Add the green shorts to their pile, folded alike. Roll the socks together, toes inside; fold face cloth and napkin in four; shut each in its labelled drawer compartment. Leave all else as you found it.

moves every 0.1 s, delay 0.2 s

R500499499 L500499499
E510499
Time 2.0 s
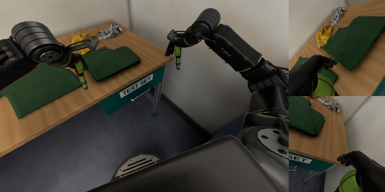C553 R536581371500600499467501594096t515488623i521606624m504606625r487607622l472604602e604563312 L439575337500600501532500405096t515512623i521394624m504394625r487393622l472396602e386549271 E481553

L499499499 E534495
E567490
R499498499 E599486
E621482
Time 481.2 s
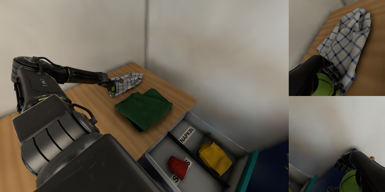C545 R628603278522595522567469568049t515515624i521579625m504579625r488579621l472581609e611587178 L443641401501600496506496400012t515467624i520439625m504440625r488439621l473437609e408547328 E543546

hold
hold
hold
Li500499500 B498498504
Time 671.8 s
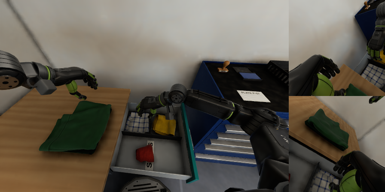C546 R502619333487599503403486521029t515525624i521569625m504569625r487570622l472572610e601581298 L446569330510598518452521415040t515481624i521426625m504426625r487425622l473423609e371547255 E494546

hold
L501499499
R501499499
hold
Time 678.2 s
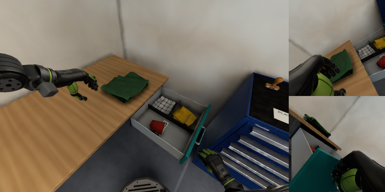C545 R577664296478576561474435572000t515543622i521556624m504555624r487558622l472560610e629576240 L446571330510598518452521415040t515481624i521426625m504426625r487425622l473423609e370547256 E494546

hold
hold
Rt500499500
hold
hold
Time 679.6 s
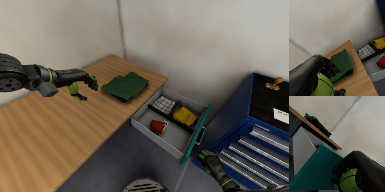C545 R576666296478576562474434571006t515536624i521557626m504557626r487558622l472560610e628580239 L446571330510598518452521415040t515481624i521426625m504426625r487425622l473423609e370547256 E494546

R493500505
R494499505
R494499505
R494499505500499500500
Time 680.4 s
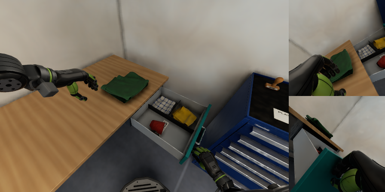C545 R571667301476575562473434570006t515536624i521556626m504557626r487558622l472560610e626583240 L446571330510598518452521415040t515481624i521426625m504426625r487425622l473423609e370547256 E494546

R491499507i501504501
R490499508i501505501
R488500508501499500500
R487500509i501506502
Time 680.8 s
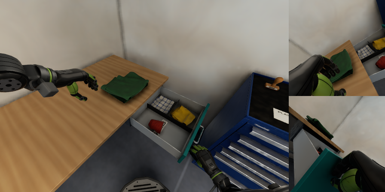C545 R568667303476574562473433569004t515536624i521554624m504557626r487558622l472560610e625585240 L446571330510598518452521415040t515481624i521426625m504426625r487425622l473423609e370547256 E494546

R486499510501499501500i500506502
R485499511i500506502
R483499513501498500500
R483498514i501506501
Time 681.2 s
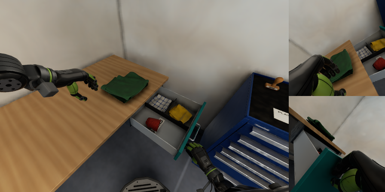C545 R562667307474573563472432568005t515536624i521555625m504557626r487558622l472560610e624588240 L446571330510598518452521415040t515481624i521426625m504426625r487425622l473423609e370547256 E494546

R482499514501499501500i501507501
R482499514501499501500
R482499514i501507502
R483499514501498500500
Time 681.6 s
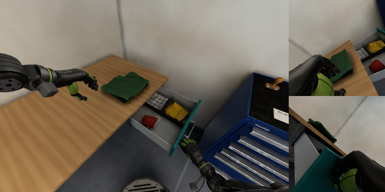C545 R555667313473572563471431567006t515536624i521557625m504557626r487558622l472560610e621593242 L446571330510598518452521415040t515481624i521426625m504426625r487425622l473423609e370547256 E494546

R483499513e493509509
R483499513501499501500i500505502
R482499513501499501500
R483499513501499500500
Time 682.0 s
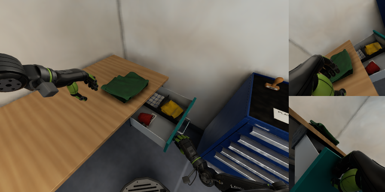C545 R548667319471572564470430565006t515536624i521558625m504557626r487558622l472560610e618598244 L446571330510598518452521415040t515481624i521426625m504426625r487425622l473423609e370547256 E494546

R483499513501499500500i500504501
R483499514501498501500
R483499514
R483500513501499500500
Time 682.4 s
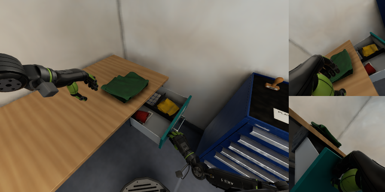C545 R540667325469570564469429563006t515536624i521558626m504557626r487558622l472560610e613602247 L446571330510598518452521415040t515481624i521426625m504426625r487425622l473423609e370547256 E494546

R483500513501499500500
R483500513501498500500i501504501
R483499513
R483499513501499501500
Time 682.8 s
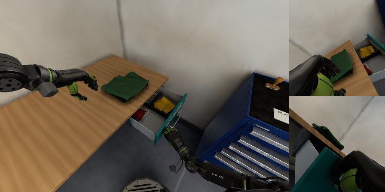C545 R533667331467569564468428562006t515536624i521558626m504557626r487558622l472560610e609607250 L446571330510598518452521415040t515481624i521426625m504426625r487425622l473423609e370547256 E494546

R483500513501499501500
R483500513
R483499513501498500500
R483499513
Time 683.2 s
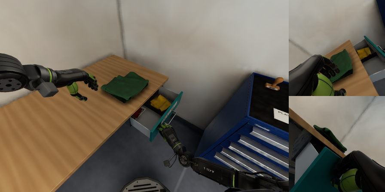C545 R526667336466568565468427560006t515536624i521558625m504557626r487558622l472560610e603611254 L446571330510598518452521415040t515481624i521426625m504426625r487425622l473423609e370547255 E494546

R483499513501499501500
R483500512501499501500i500504501
R483500512
R483499513500498500500
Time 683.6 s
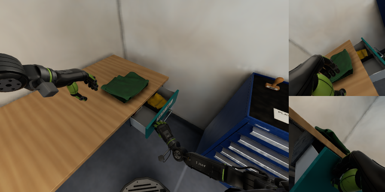C545 R518667342464567565467426558006t515536624i521557625m504557626r487558622l472560610e597614258 L446571330510598518452521415040t515481624i521426625m504426625r487425622l473423609e370547255 E494546

R483499513501498501500
R483500513501499501500
R483500512501499500500
R484499512501499500500
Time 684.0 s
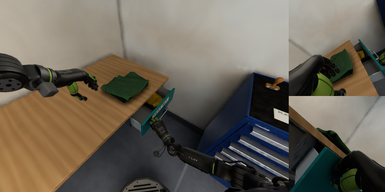C545 R510667348462566565467425557006t515536624i521557625m504557626r487558622l472560610e591616264 L446571330510598518452521415040t515481624i521426625m504426625r487425622l473423609e370547255 E494546

R485499512500499501500
R485499511500499501500
R487499510501499500500
R488499509501499500500
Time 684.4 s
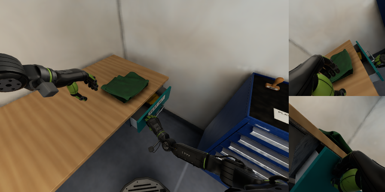C545 R503667354460565565466424556006t515536624i521557625m504557626r487558622l472560610e585617269 L446571330510598518452521415040t515481624i521426625m504426625r487425622l473423609e371547255 E494546

R490499507
R491499506500499501500i501505502
R492499505
R493499505501499500500
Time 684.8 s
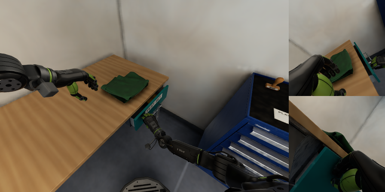C546 R498667357459564565466424554006t515536624i521557625m504557626r487558622l472560610e579618273 L446571330510598518452521415040t515481624i521426625m504426625r487425622l473423609e371547255 E494546

R495499503
R497499502i500504501
R498499501
hold
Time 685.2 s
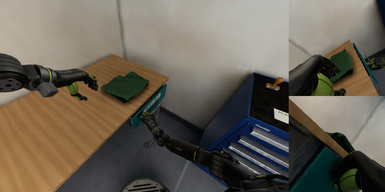C546 R496667359458564565465423553006t515536624i521558626m504557626r487558622l472560610e577617275 L446571330510598518452521415040t515481624i521426625m504426625r487425622l473423609e371547255 E494546

hold
hold
R499499501
R498499502
R497499503i500504500
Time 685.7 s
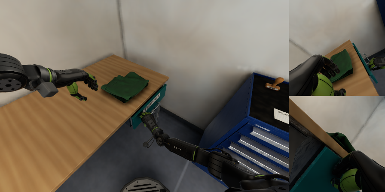C546 R495667360458564565465423553006t515536624i521558626m504557626r487558622l472560610e576618276 L446571330510598518452521415040t515481624i521426625m504426625r487425622l473423609e371547255 E494546

R496499503
R496499503
R496499503
R497499503
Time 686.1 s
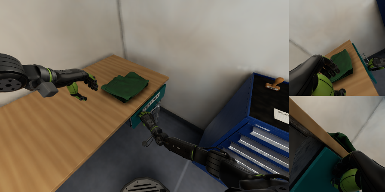C546 R493667361458564565465423553006t515536624i521557625m504557626r487558622l472560610e574617277 L446571330510598518452521415040t515481624i521426625m504426625r487425622l473423609e371547255 E494546

R498499502i501503501
R498499501i500499500
R498499501i500497500
R499500501
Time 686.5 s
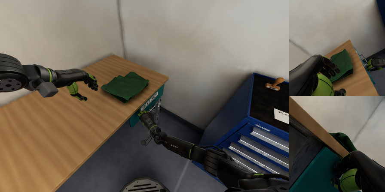C546 R492667362458564565465423553008t515536624i521561626m504557626r487558622l472560610e572617278 L446571330510598518452521415040t515481624i521426625m504426625r487425622l473423609e371547255 E494546

R499500501i500498500
hold
hold
hold
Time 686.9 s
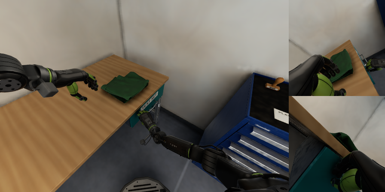C546 R491667363458564565465423553006t515536624i521558626m504557626r487558622l472560610e571617279 L446571330510598518452521415040t515481624i521426625m504426625r487425622l473423609e371547255 E494546

hold
hold
R502498499
hold
hold
R501499499
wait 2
R500499500
R499499500
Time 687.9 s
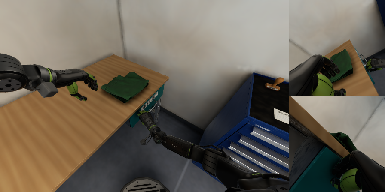C546 R491667363458564565465423553006t515536624i521558626m504557626r487558622l472560610e571617278 L446571330510598518452521415040t515481624i521426625m504426625r487425622l473423609e371547255 E494546

R499499500
R499499500
hold
hold
